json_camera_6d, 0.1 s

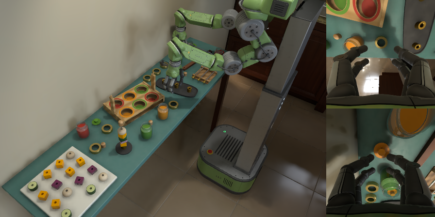R 108 -415 1946, -3 71 71, 91 31 -27, 27, tips 18 -22 147, 18 22 147, -18 22 147, -18 -22 147. L 56 -121 1524, -3 71 70, 58 -56 59, 59, tips 18 38 146, 18 -38 147, -18 -38 147, -18 38 147. Base. Camera 1131, 3 -71 -70
{"right": {"position": [0.108, -0.415, 1.946], "rotation": [0.412, -0.636, 0.652, 0.911, 0.309, -0.273], "gripper": 0.027, "thumb": [0.018, -0.022, 0.147], "index": [0.018, 0.022, 0.147], "middle": [-0.018, 0.022, 0.147], "ring": [-0.018, -0.022, 0.147]}, "left": {"position": [0.056, -0.121, 1.524], "rotation": [-0.817, -0.419, 0.395, 0.575, -0.563, 0.593], "gripper": 0.059, "thumb": [0.018, 0.038, 0.146], "index": [0.018, -0.038, 0.147], "middle": [-0.018, -0.038, 0.147], "ring": [-0.018, 0.038, 0.147]}, "base": [0.000, 0.000, 0.000]}

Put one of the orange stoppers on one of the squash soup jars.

{"right": {"position": [0.111, -0.399, 1.961], "rotation": [0.412, -0.636, 0.652, 0.911, 0.309, -0.274], "gripper": 0.027, "thumb": [0.018, -0.022, 0.147], "index": [0.018, 0.022, 0.147], "middle": [-0.018, 0.022, 0.147], "ring": [-0.018, -0.022, 0.147]}, "left": {"position": [0.057, -0.121, 1.523], "rotation": [-0.817, -0.420, 0.394, 0.575, -0.563, 0.593], "gripper": 0.060, "thumb": [0.018, 0.038, 0.146], "index": [0.018, -0.038, 0.147], "middle": [-0.018, -0.038, 0.147], "ring": [-0.018, 0.038, 0.147]}, "base": [0.000, 0.000, 0.000]}
